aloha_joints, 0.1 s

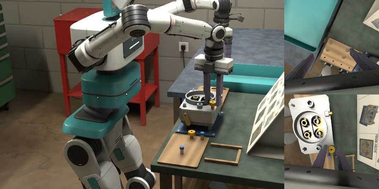R joints 126 20 -127 87 -53 73 152, 498 -121 131, 0 0 -100, 98 -22 0, 32. L joints 109 53 -96 104 104 -97 87, 443 260 148, 0 0 -100, 59 -81 0, 128. Torso joints 357. Base. Camera 826 -1628 794, -34 86 -38, 93 36 -4
[1.911, 0.932, -1.671, 1.815, 1.811, -1.690, 1.514, 1.00, 2.204, 0.349, -2.222, 1.514, -0.929, 1.267, 2.657, 0.25, 0.357, 0.000, 0.000, 0.000]

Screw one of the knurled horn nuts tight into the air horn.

[1.911, 0.932, -1.671, 1.814, 1.811, -1.691, 1.514, 1.00, 2.171, 0.371, -2.171, 1.514, -0.974, 1.296, 2.388, 0.25, 0.357, 0.000, 0.000, 0.000]
